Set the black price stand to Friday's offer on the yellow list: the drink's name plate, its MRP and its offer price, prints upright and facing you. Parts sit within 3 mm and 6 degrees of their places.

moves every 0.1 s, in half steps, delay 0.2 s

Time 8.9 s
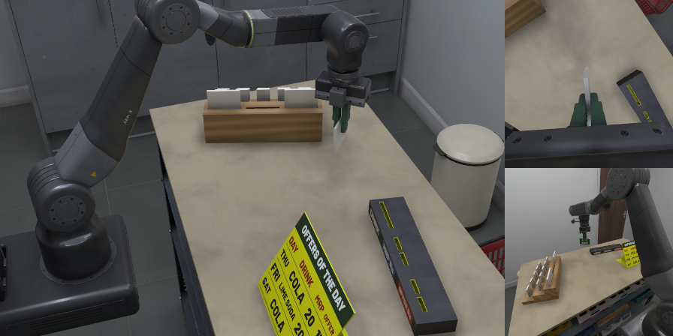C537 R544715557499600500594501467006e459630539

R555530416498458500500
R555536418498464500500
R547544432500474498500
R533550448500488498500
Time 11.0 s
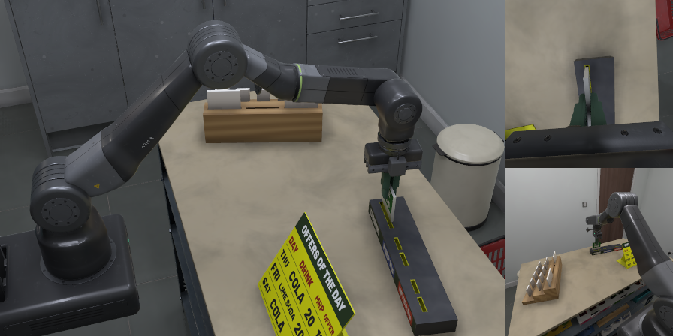C537 R564736529500600500600500508006e477645529

R498524500
R498524500
R498522500
R498512500
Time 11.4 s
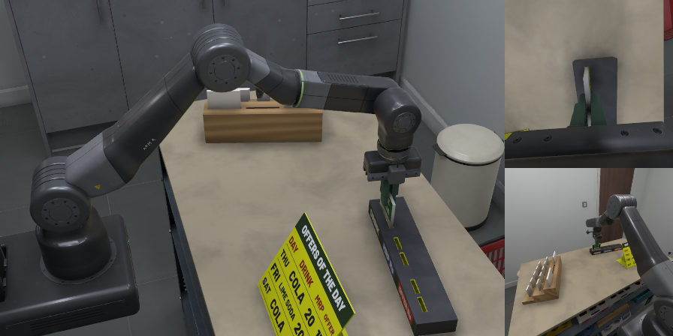C537 R564742529500600500600500509006e478647530

hold
hold
R498500500500500500521
hold
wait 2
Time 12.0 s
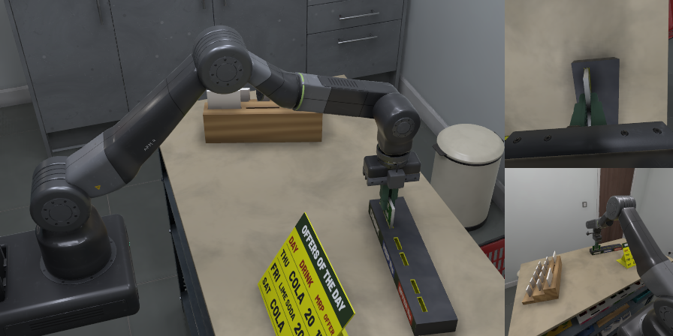C537 R564744529500600500600500509006e479648530

hold
hold
R498486500
R498468502
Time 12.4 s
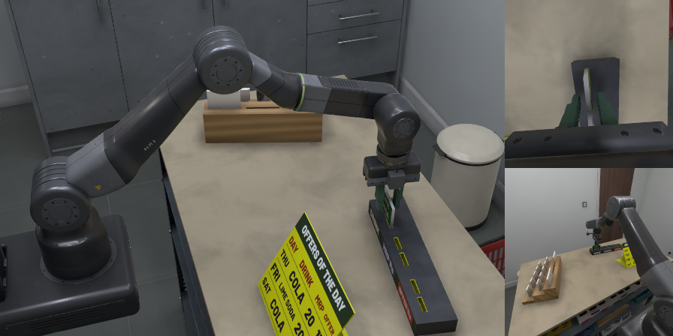C537 R564744529500600500600500509027e479648530

R496450503
R491436509
R480432528500504500500
R467440552500510500500
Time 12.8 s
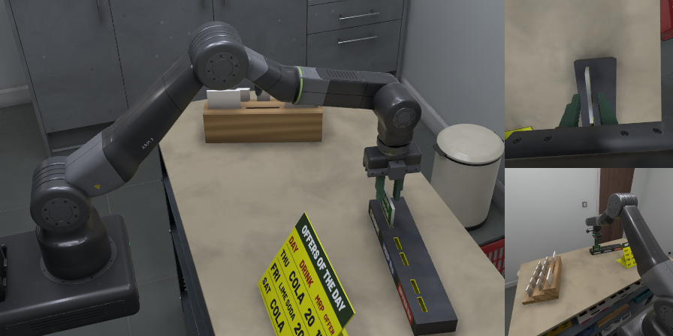C537 R564734530500600500600500509027e476644530

R454456573500518500500
R445470584500528500500
R440480589500534500500
R440488591500538502500
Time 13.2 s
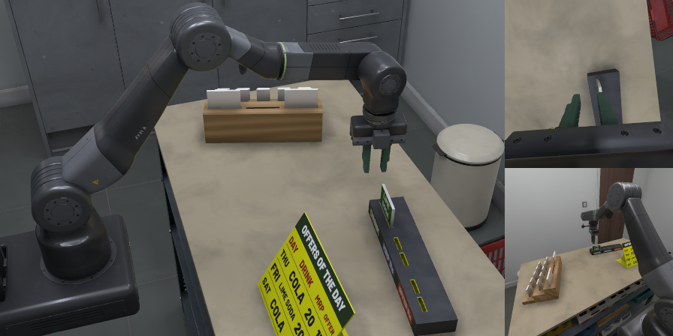C537 R555724544501600500600499495027e467636536

R441492593500540502500
R442494591502540500500
R440492591502540500500
R440492591500540500500
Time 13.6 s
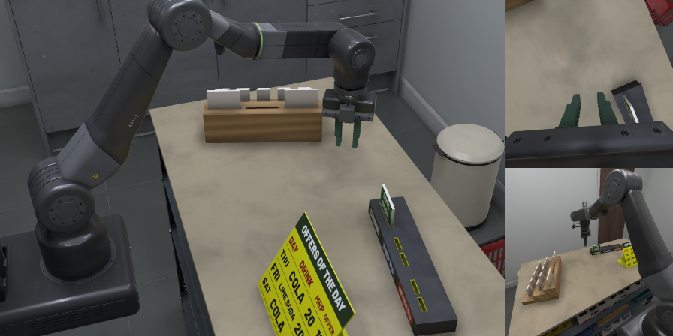C537 R542722565500600500594500466027e457630544

R442492591500540500500
R440492589502542500500
R440494589502542500500
R442492591500540500500
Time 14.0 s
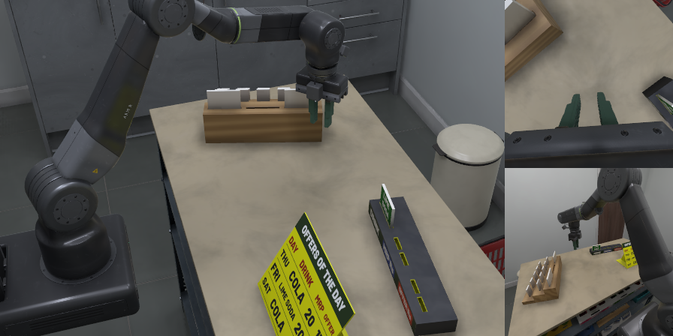C537 R529721585500600500579499438027e449628552

R442492591500540502500
R442492589502540500500
R440492589502540500500
R440492589502540500500
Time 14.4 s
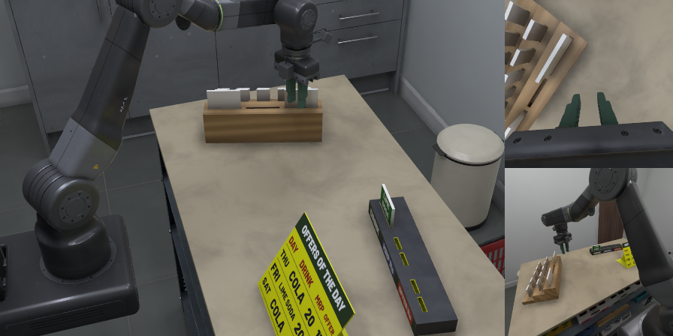C537 R516720606500600499556499417027e443628560

R440494589500540500500
R442492589500542500500
R442496589502542500500
R442498589502540500500
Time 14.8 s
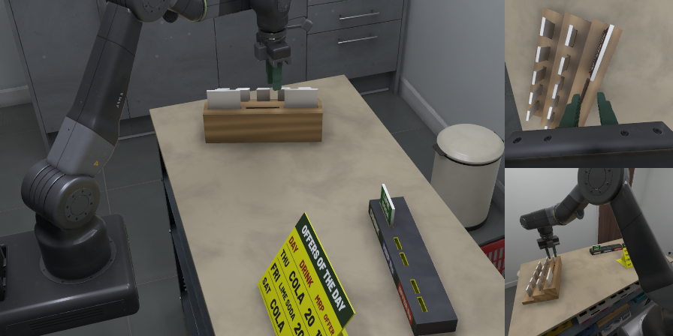C537 R503718626500600499528499404027e437630569

R443508585502536500500
R445522582502530500500
R455538567502520500500
R468554548500512500500
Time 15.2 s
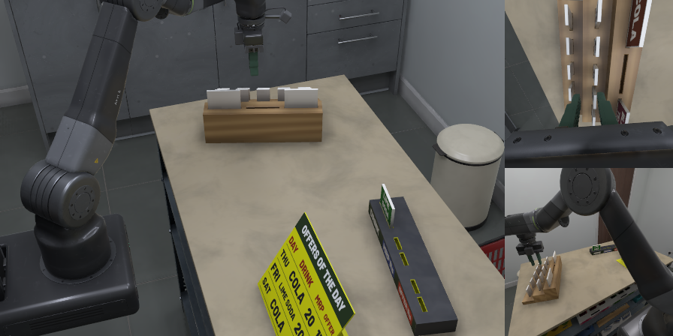C537 R491721646500600500501500400027e432635579

R480556528500506500500
R491548511502502500500
R496530499
R498512498
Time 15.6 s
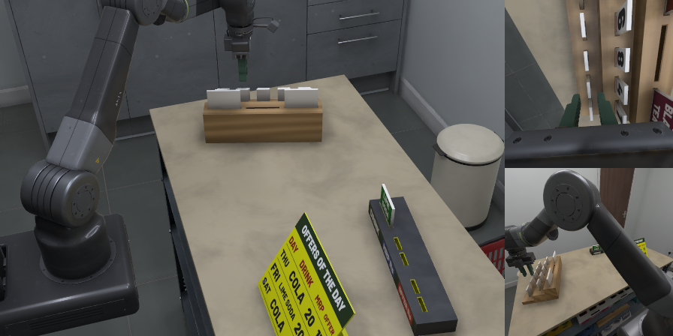C537 R486732653500600499495499400027e432641586

hold
hold
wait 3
R499496494
hold
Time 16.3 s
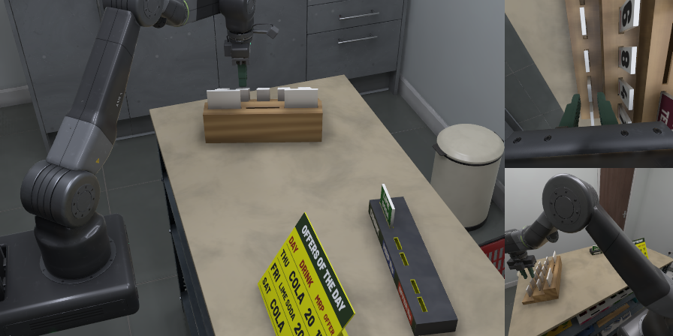C537 R486734653500600500495500400027e432641586

hold
hold
R499514496
R499530496
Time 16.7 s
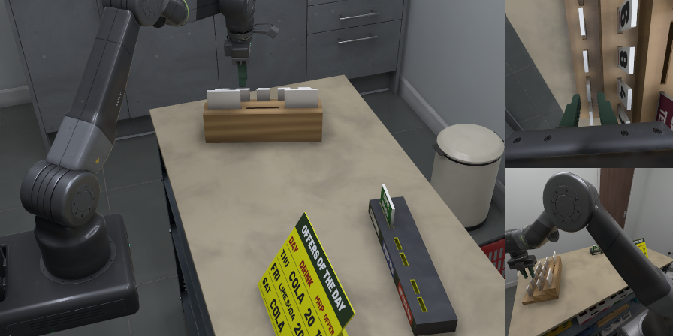C537 R486734653500600500495500400027e432641586

R498542498
R500544498
R498538498
R498526498
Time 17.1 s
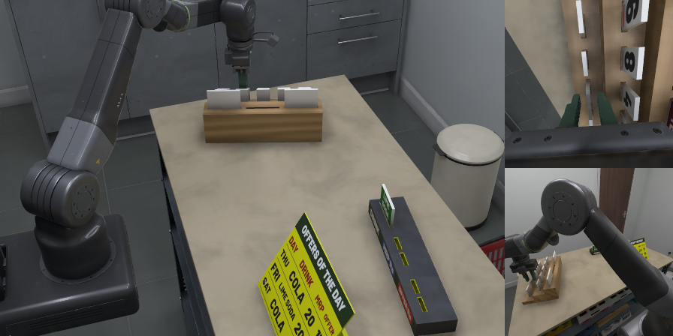C537 R486743653500600500495500400027e433644588

R498512498
hold
hold
R498498498500500500474
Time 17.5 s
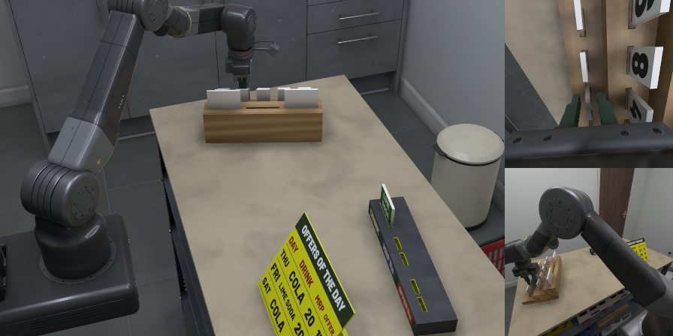C537 R486747653500600500495500400027e434645589

hold
hold
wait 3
R499496496
R498480498
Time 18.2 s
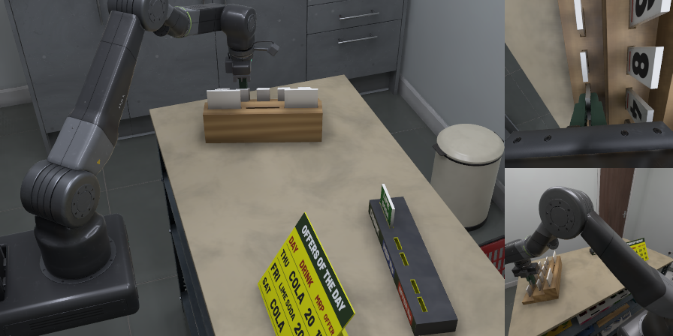C537 R486747653500600500495500400006e434645589

R498462498
R501440496
R501422494
R504406488500494500500
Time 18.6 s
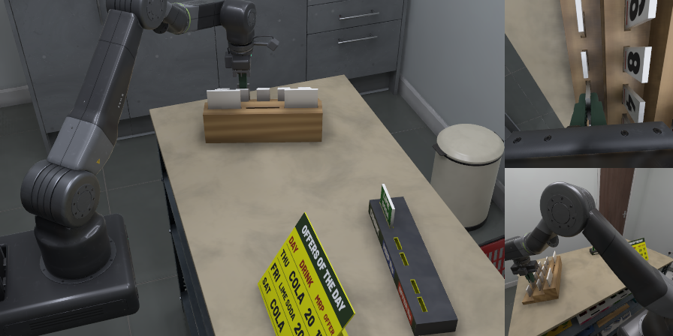C537 R486739653500600500495500400006e433642587

R509400477500490500500
R519406460500484500500
R530420443500478500500
R538444426500472500500
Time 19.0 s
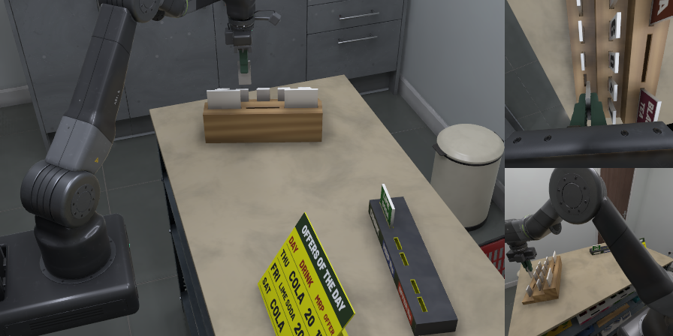C537 R489719648500600500502500400006e431635579

R546464413498470500500
R548482407498468500500
R551494404500468500500
R551500402500468500500
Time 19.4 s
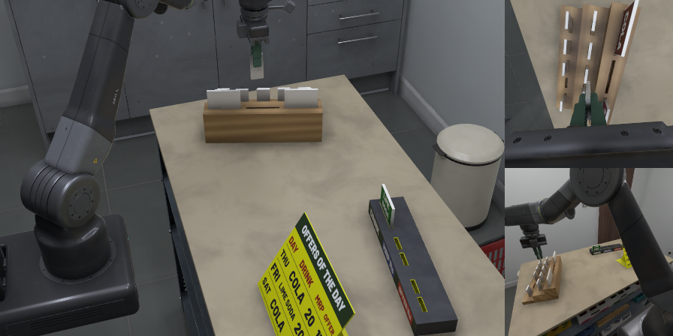C537 R499710630500600500525500403006e433628569

R549502402500466500500
R549504403498466500500
R551502404498468500500
R551502404500468500500
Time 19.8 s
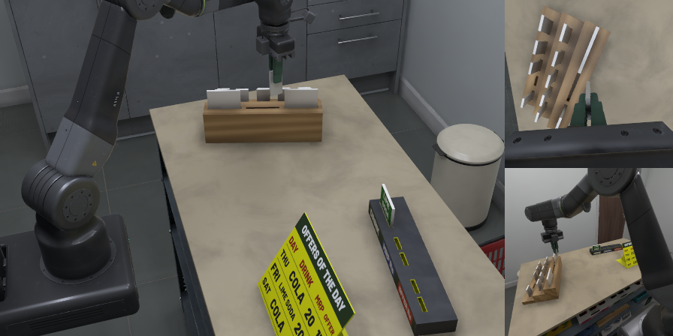C537 R510711609500600500549500413006e438624559

R551504402500466498500
R551502404500466498500
R549502403498468500500
R551502404498468500500
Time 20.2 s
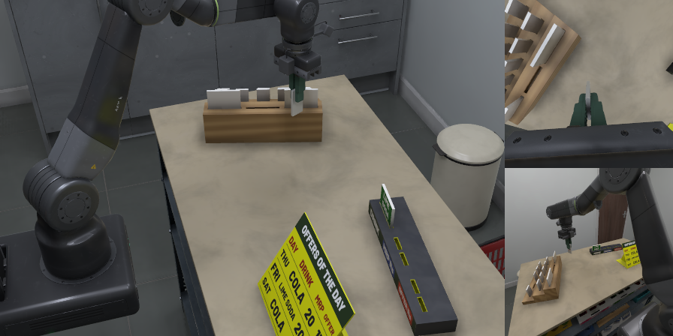C537 R522712588500600500569500428006e443623550

R551504404500468500500
R549504403500468500500
R549502403500466498500
R551502404498466498500
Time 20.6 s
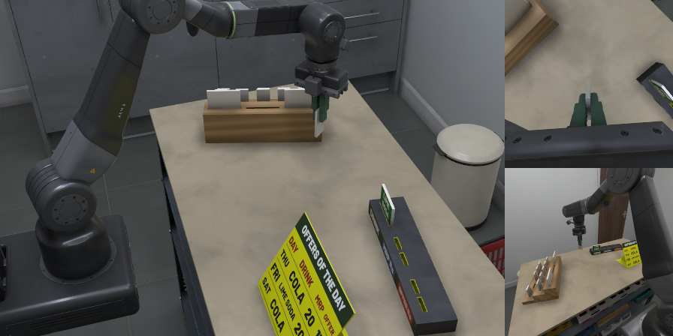C537 R533713567499600500585501447006e449624542

R551504404498468500500
R551504404500468500500
R551502404500466498500
R549502403500466498500
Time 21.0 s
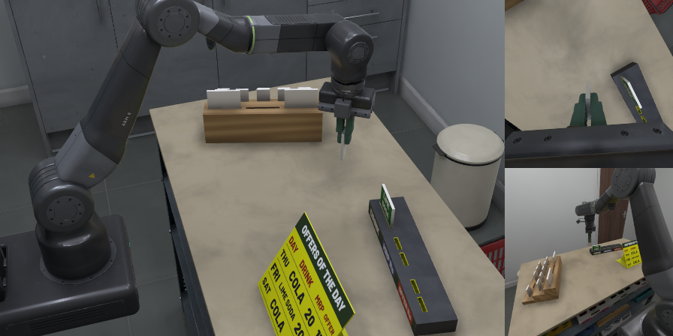C537 R545714546499600500595501470006e457628535

R549504405498468500500
R551510406498470500500
R550516408500472500500
R546530413500476498500
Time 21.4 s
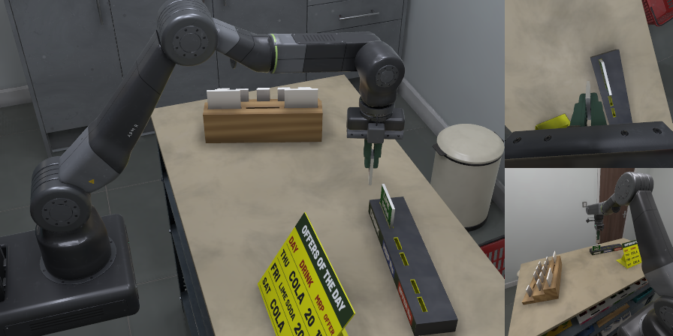C537 R556716525499600500600501495006e467634526

R540544423500482498500
R530560443
R517568466498496500500
R506558485
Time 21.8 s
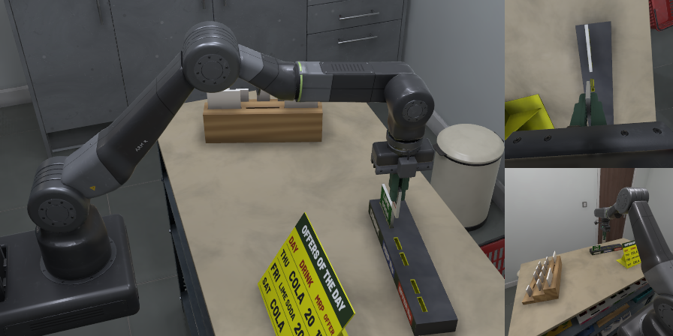C537 R566725508500600501600500508006e476643519

R501542496
R498522502
R498504502
hold
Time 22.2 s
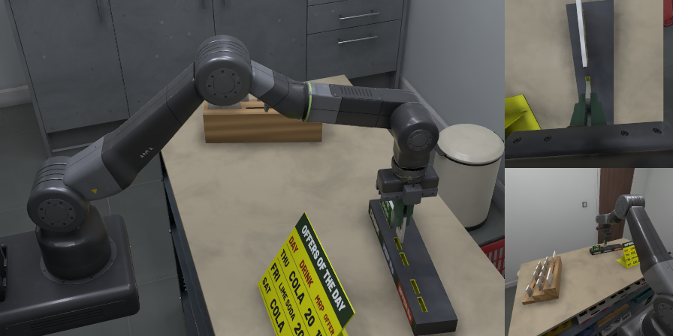C537 R567736506500600500600500509006e480647518

hold
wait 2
R496498503
hold
R498498504
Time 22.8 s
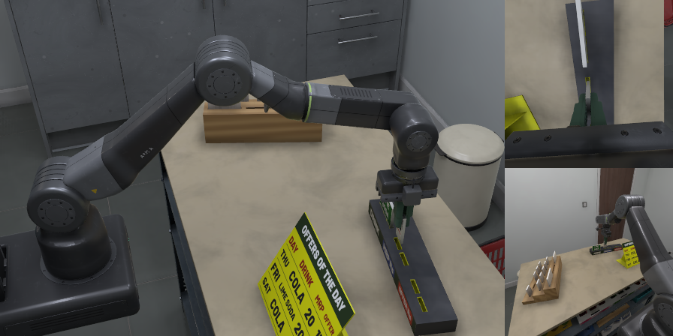C537 R567735506500600500600500509006e479647518

hold
hold
hold
R496508499
R496520498
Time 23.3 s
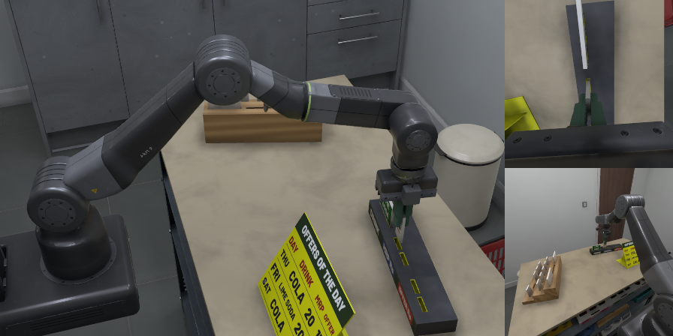C537 R567735506500600500600500509006e479647519

R496526498
R498524500
R498522502
R498522502
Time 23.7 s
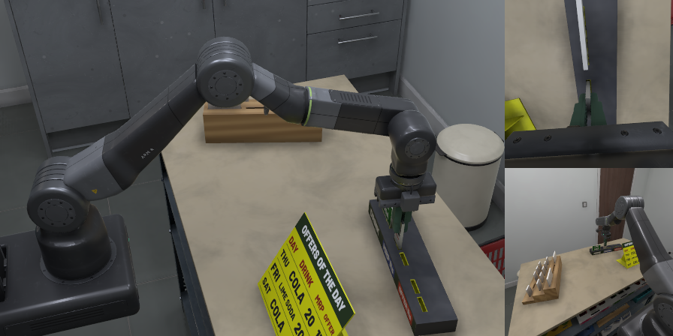C537 R566741506500600500600500509006e480648518

R498512500
R498502500
hold
hold
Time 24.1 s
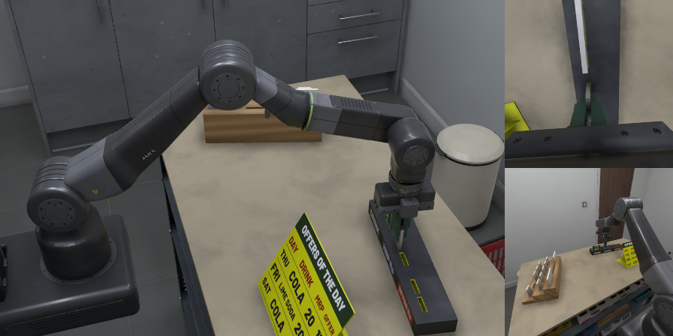C537 R566744506500600500600500509006e481650518

R498500500500500500521
hold
hold
hold
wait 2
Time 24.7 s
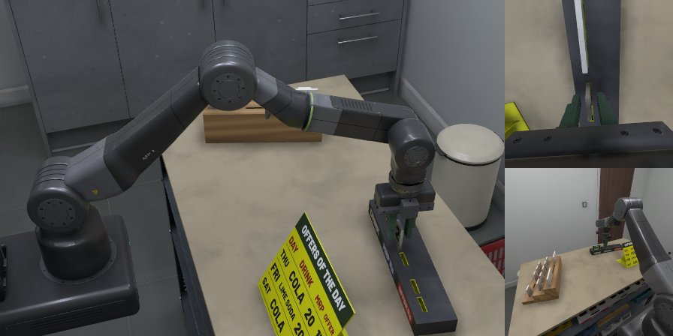C537 R566744506500600500600500509027e481650518

R498488502
R498470502
R498450504
R494438511
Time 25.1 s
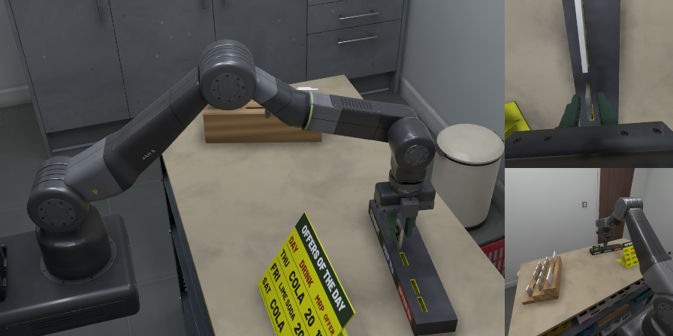C537 R566741506500600500600500509027e481649518

R488436531500504498500
R476442557500508500500
R470456579500516500500
R466470592500524500500
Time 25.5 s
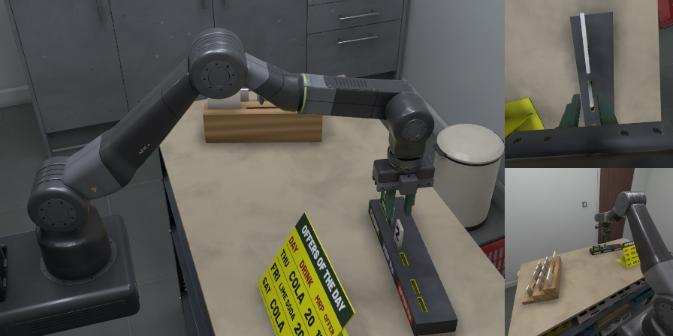C537 R564728513500600500600500506027e475642521

R463480598500530500500
R461486602500534500500
R461490602500536500500
R463492600502538500500
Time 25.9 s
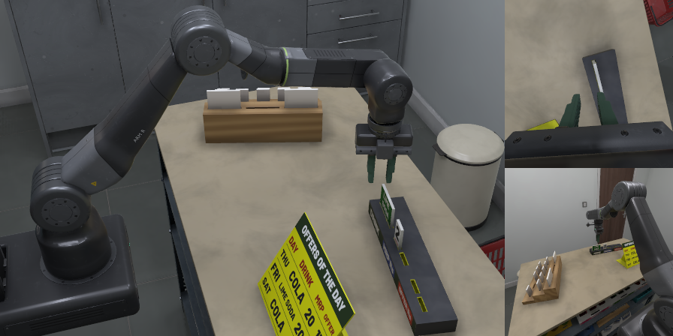C537 R556723534500600499599500484027e468636531

R463492598502538500500
R463492598500538500500
R463492600500538500500
R463492600502538500500
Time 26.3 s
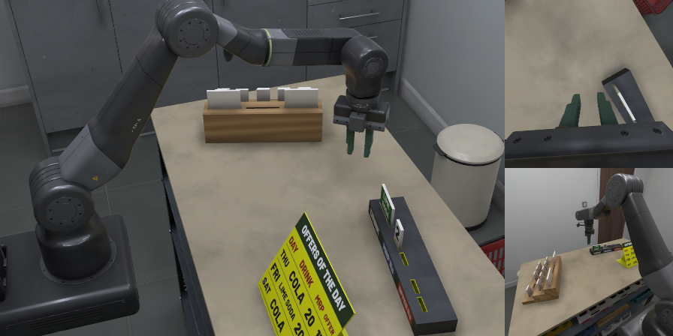C537 R548722556501600499590499456027e462633541

R461492600502538500500
R461492600502538502500
R463490598500538502500
R463492598500538500500
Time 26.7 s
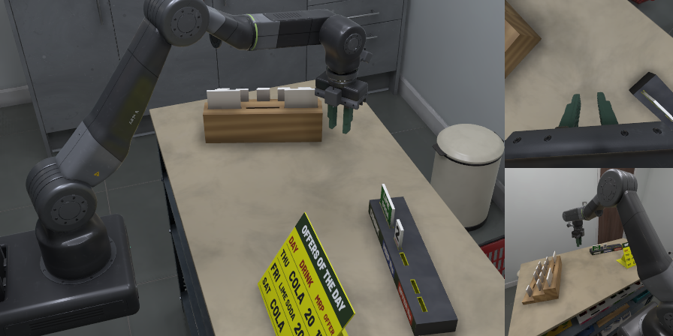C537 R540720579500600500573500432027e457633550

R461492598502536500500
R463492598502536500500
R463492598500538500500
R463492598500538500500
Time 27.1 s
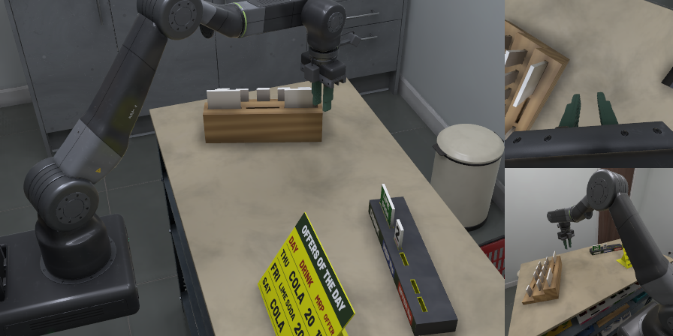C537 R532719601500600500551500414027e453635560

R463492598502538500500
R463490598502538500500
R461494598502538500500
R461500598500536500500
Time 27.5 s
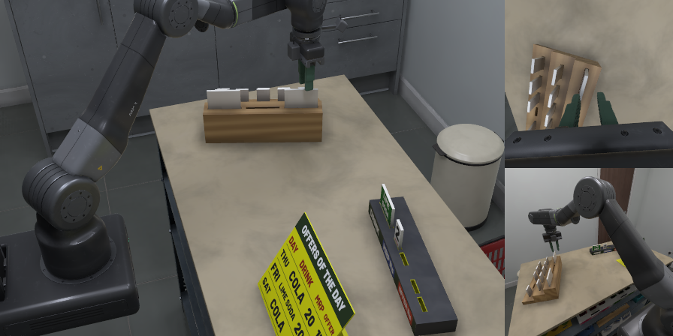C537 R525717623500600499524500403027e450640571

R464512592500532500500
R469528585502526500500
R475542569502518500500
R480558548502510500500
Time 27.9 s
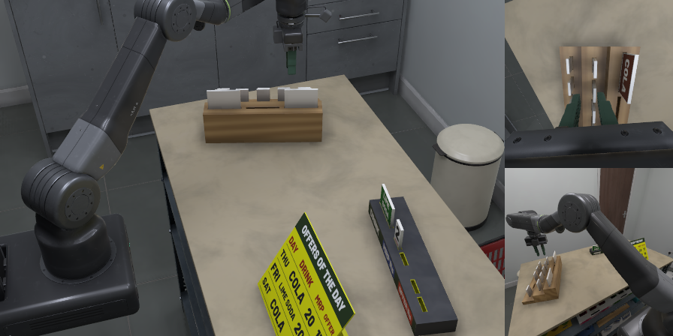C537 R517720644500600499500499400027e448650583

R486558526
R495546509500502498500
R498528502
R498512498
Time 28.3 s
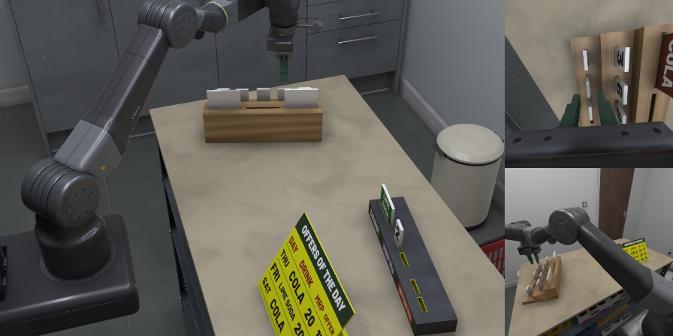C537 R514732652500600499495499400027e448657589

hold
hold
R498498498
hold
hold
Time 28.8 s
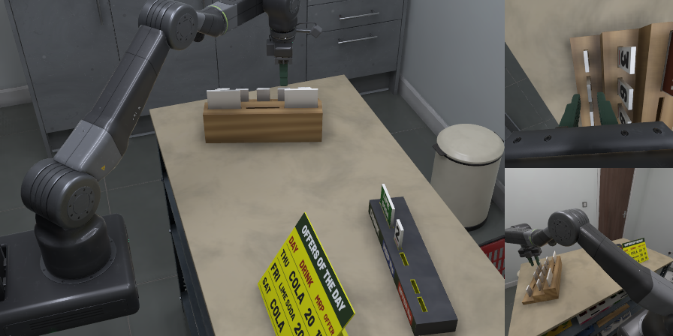C537 R514734652500600499495500400027e448657589

R499498494
hold
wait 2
R498512498
R498528498
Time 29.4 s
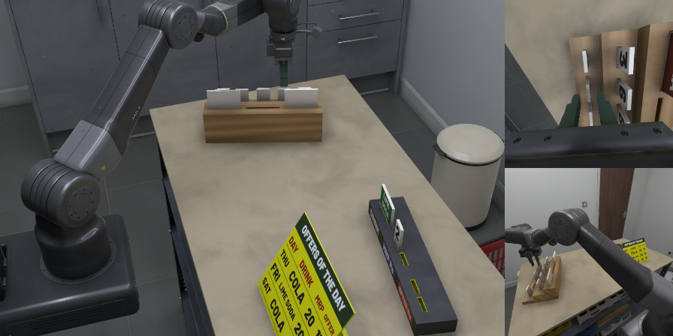C537 R514734651500600500495500400027e448657589

R498540500
R498544498
R498536498502498500500
R500524498
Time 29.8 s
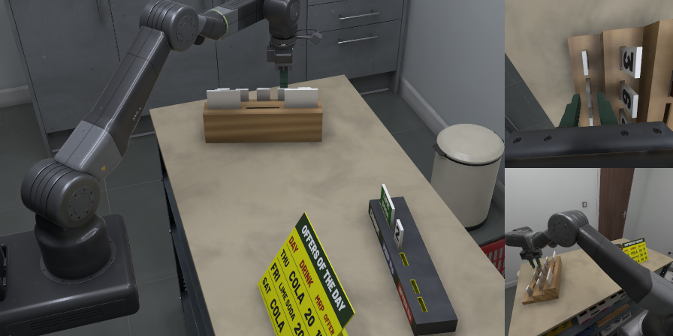C537 R514741651500600499495499400027e449659590

R498512498500500500500
hold
R498498498
hold
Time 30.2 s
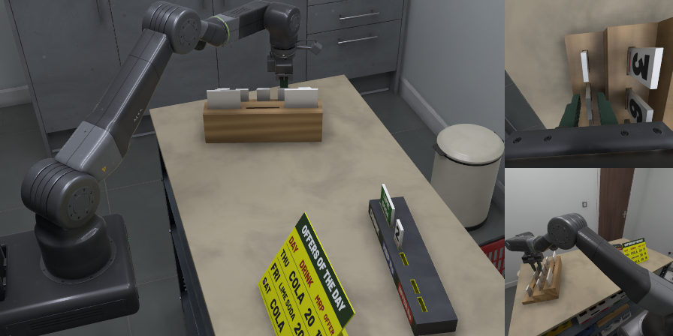C537 R514746651500600500495500400027e449660591

R498498498500500500474
hold
hold
hold
hold
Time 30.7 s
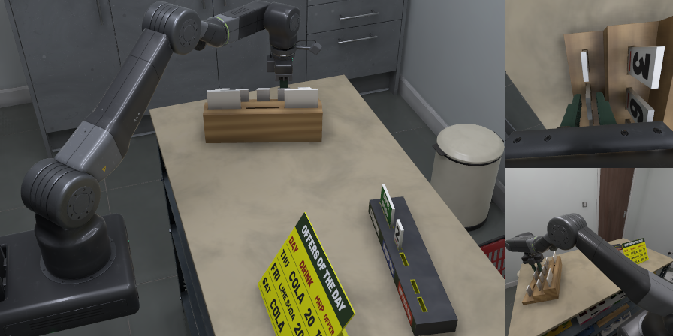C537 R514747651500600500495500400006e450661591

hold
R500494498
R500480498
R498462498
R498438498
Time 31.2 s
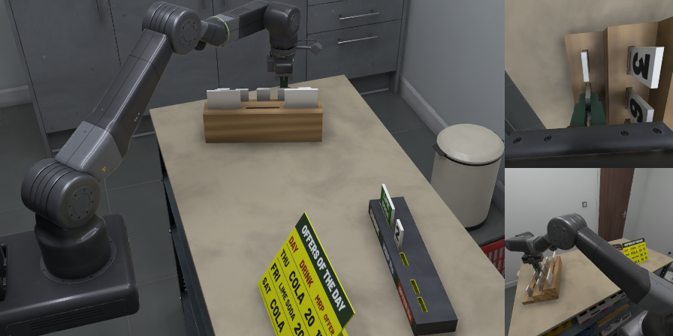C537 R514745652500600499495499400006e449660591

R499420496
R501404492500496500500
R504396484500490500500
R508398467500484500500
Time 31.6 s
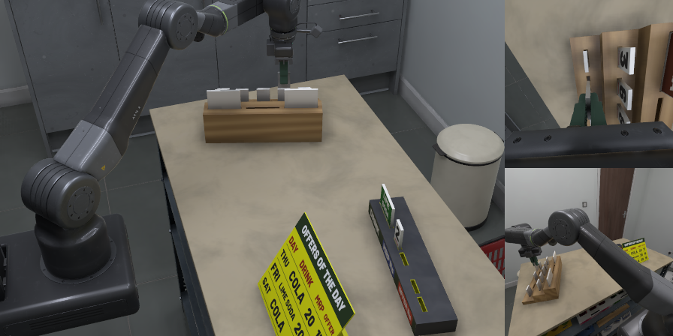C537 R515729651500600500496500400006e448655588

R515408447500478500500
R521426428500474500500
R527446413500472500500
R531468403500470500500
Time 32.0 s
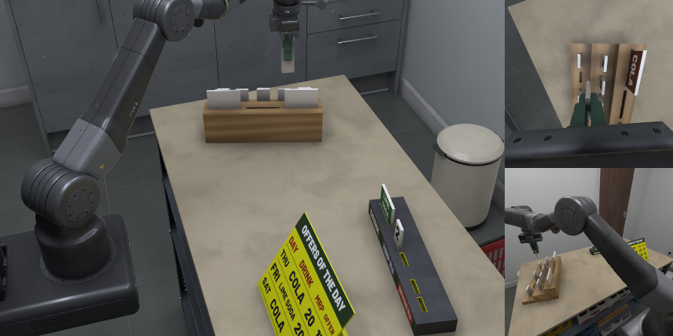C537 R518709641500600500512500401006e447646580

R532482397500470500500
R534492395498470500500
R534496395498470500500
R533498397500470500500
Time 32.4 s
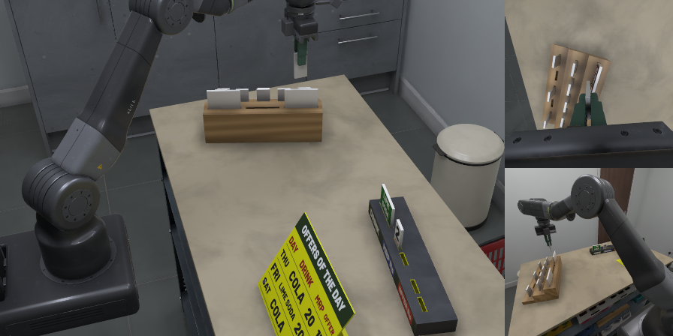C537 R525705619500600500535500406006e449636567

R532498395500468500500
R532498395500468500500
R534498395498470500500
R534496395498470500500
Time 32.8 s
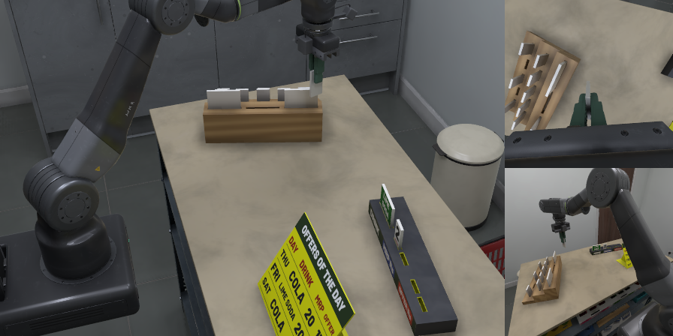C537 R533705596500600500556501417006e451631556

R533498397500470500500
R532498395500470498500
R532498395500470498500
R533496397500468500500
